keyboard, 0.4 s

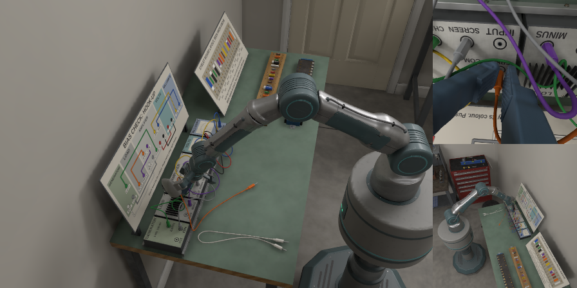R -183 1254 942, -36 92 15, -49 -5 -87, 10. Base. Camera 1328, -4 73 68, 100 5 0

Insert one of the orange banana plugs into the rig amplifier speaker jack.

> a1 f9 x9
